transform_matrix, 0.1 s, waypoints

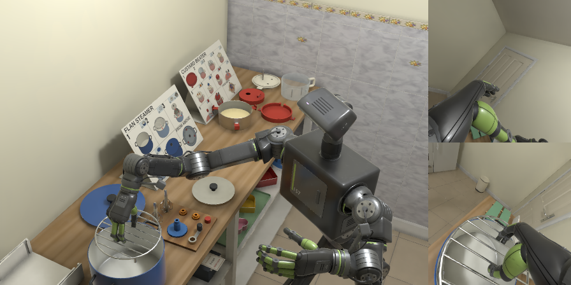R 660 -216 219, -1 -1 -100, 86 51 -2, 52, tips 15 12 124, 24 79 125, 6 79 125, -10 43 56, -22 42 51. L 464 265 500, 33 -94 0, -92 -32 -24, 96, tips 15 12 123, 21 -106 124, 4 -106 125, -13 -107 122, -28 -104 102. Base. Camera 1059 903 1400, -44 -68 -58, -84 54 1
right matrix: -0.514 0.857 -0.012 0.660 0.858 0.514 -0.011 -0.216 -0.003 -0.016 -1.000 0.219; gripper: 0.052; thumb: 0.015 0.012 0.124; index: 0.024 0.079 0.125; middle: 0.006 0.079 0.125; ring: -0.010 0.043 0.056; little: -0.022 0.042 0.051
left matrix: -0.228 -0.916 0.329 0.464 -0.084 -0.318 -0.944 0.265 0.970 -0.243 -0.004 0.500; gripper: 0.096; thumb: 0.015 0.012 0.123; index: 0.021 -0.106 0.124; middle: 0.004 -0.106 0.125; ring: -0.013 -0.107 0.122; little: -0.028 -0.104 0.102
base: 0.000 0.000 0.000

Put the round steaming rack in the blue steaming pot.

right matrix: -0.517 0.856 -0.012 0.675 0.856 0.517 -0.012 -0.217 -0.004 -0.016 -1.000 0.201; gripper: 0.037; thumb: 0.016 0.021 0.123; index: 0.023 0.075 0.124; middle: 0.006 0.076 0.124; ring: -0.010 0.044 0.056
left matrix: -0.230 -0.916 0.328 0.463 -0.084 -0.318 -0.945 0.265 0.970 -0.245 -0.004 0.499
